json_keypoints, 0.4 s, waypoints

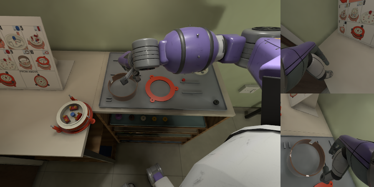R 453 -168 98, 4 -16 -99, 98 18 1, 28, tips 16 17 107, 16 76 108, 7 44 74, -10 40 66. L 512 364 134, 0 0 -100, -71 -71 0, 9, tips 15 -29 124, 15 -64 125, 7 -43 74, -10 -40 66. Base. Head -29 60. Camera 131 -33 533, 44 -25 -86, -49 -87 0
{"right": {"points": [449.1, -148.5, 216.1, 429.9, -172.0, 97.6, 476.7, -163.4, 97.9], "thumb": [16.0, 17.4, 106.5], "index": [16.1, 76.3, 107.8], "middle": [6.7, 43.7, 73.9], "ring": [-9.9, 40.3, 66.4]}, "left": {"points": [511.3, 363.9, 253.6, 501.1, 353.4, 133.6, 521.9, 374.2, 133.6], "thumb": [14.8, -29.1, 124.0], "index": [15.2, -64.0, 125.4], "middle": [6.7, -43.1, 73.8], "ring": [-9.9, -40.0, 66.0]}, "base": [0.0, 0.0, 0.000], "head": [-0.510, 1.041]}

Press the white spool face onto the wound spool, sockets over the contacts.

{"right": {"points": [427.1, -301.0, 209.6, 402.5, -308.8, 90.0, 450.0, -314.7, 90.2], "thumb": [15.9, 17.4, 106.4], "index": [15.9, 75.9, 107.2], "middle": [6.7, 43.6, 73.4], "ring": [-9.9, 40.3, 66.7]}, "left": {"points": [511.1, 363.6, 253.5, 500.9, 353.7, 133.4, 521.4, 374.2, 133.5], "thumb": [14.9, -29.0, 124.0], "index": [15.2, -63.5, 125.4], "middle": [6.7, -43.2, 73.6], "ring": [-9.9, -40.0, 65.8]}, "base": [0.0, 0.1, 0.000], "head": [-0.511, 1.040]}
